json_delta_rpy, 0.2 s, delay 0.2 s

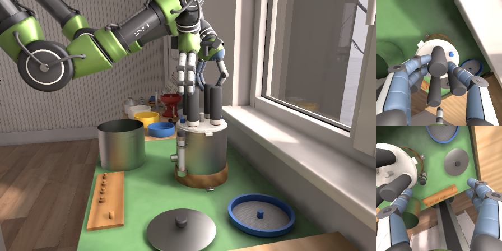R 593 -133 330, -4 -13 -99, -32 -94 14, 106, tips 0 -63 146, 12 61 147, -12 61 147. L 700 35 303, 0 0 -100, 72 -70 0, 28, tips 0 22 145, 12 -23 146, -12 -24 146. Base. Camera 450 -850 452, 18 94 -29, 98 -19 -1

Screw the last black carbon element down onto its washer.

{"right": {"position": {"x": 11.7, "y": -4.7, "z": 0.0}, "rotation": {"roll": 3.4, "pitch": -3.0, "yaw": 8.9}, "grip": 0.59, "thumb": {"thumb_x": 0.0, "thumb_y": 5.9, "thumb_z": 0.8}, "index": {"index_x": 0.0, "index_y": -7.1, "index_z": 0.7}, "middle": {"middle_x": 0.0, "middle_y": -6.8, "middle_z": 0.7}}, "left": {"position": {"x": -0.4, "y": -0.5, "z": 0.1}, "rotation": {"roll": 0.0, "pitch": 0.0, "yaw": -8.6}, "grip": 0.10}}
